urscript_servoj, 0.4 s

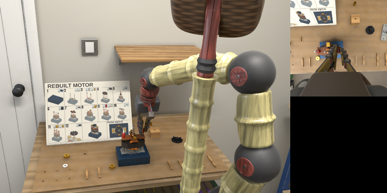R joints -11 -17 23 108 -11 48 29, 511 59 169, 33 -7 -94, -21 -98 1, 12. Torso joints 23. Base. Camera -439 520 766, 83 -40 -39, -42 -91 5
servoj([-0.1999, -0.2883, 0.3976, 1.8920, -0.1878, 0.8305, 0.5125])
rq_move(232)
set_torso([0.023])
set_base([0.000, 0.000, 0.0000])

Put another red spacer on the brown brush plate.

servoj([-0.1956, -0.2875, 0.4083, 1.9028, -0.1900, 0.8093, 0.5131])
rq_move(240)
